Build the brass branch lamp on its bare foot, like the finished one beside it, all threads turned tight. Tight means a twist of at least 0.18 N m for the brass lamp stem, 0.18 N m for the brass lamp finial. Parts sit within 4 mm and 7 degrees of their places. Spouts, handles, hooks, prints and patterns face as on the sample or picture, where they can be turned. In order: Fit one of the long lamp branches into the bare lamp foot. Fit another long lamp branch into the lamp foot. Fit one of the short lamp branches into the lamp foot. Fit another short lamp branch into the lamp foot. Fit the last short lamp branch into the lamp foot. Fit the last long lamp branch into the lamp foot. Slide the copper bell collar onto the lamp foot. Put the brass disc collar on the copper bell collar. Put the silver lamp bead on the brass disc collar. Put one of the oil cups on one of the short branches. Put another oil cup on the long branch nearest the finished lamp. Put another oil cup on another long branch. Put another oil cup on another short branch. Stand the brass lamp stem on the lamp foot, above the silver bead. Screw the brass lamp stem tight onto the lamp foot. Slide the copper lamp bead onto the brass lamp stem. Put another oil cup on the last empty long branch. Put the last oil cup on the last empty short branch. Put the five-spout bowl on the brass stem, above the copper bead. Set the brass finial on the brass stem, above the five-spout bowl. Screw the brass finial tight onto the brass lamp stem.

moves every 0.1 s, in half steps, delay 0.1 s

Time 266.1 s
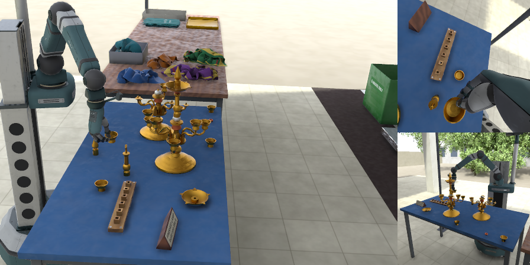C525 R423687632529580552463560429000t515542624i520554625m504553625e371585691

R552456607500468500500
R555460609500466502500
R557464608500464502500
R559466608500462500500
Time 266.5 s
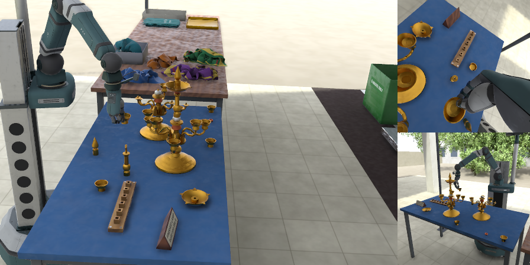C525 R434678656517581557481559422000t515542624i520554625m504553625e372577705

R561470609500462500500
R563474609500460500500
R567478608500458500500
R569480610500458500500
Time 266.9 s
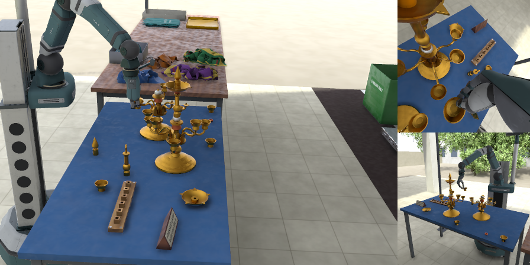C525 R446671680500581559504559419000t515542624i520554625m504553625e374574715

R569486610500456498500
R573490609500454498500
R577494608500452498500
R579498607500448498500
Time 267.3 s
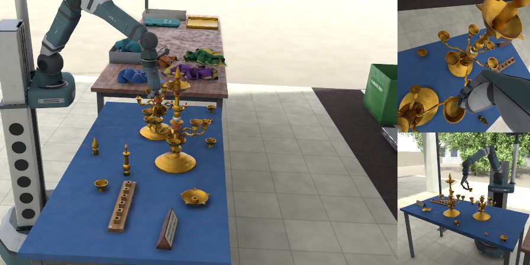C525 R460668703481581555531558425000t515542624i520554625m504553625e380576722

R581504605498446498500
R586510604498446498500
R590518601498442498500
R591524595498440498500t501512496i500490496
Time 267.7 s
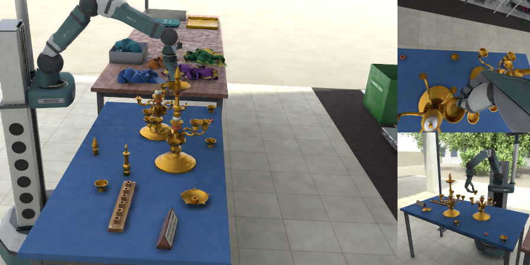C525 R477668726461582542559557443000t515542624i520554625m504553625e393584729

R587532579497440497500
R579540562497442497500
R562548541498454498500
R542550523498468498500
